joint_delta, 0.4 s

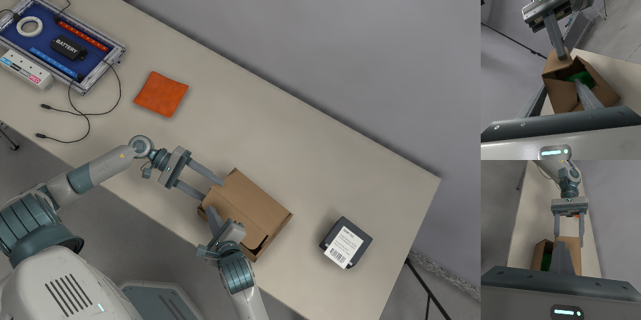R joints 25 21 -54 132 -147 69 -39, 443 107 997, 32 76 -56, 81 9 58, 0. L joints -4 30 -3 110 -78 60 -122, 497 157 964, 34 -93 -16, -63 -9 -77, 71. Torso joints 825. Base. Camera 198 -164 2209, 32 26 -91, 75 -66 8

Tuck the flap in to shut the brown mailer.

R509499499439520458469500 L505506496500498503511495 B500500500
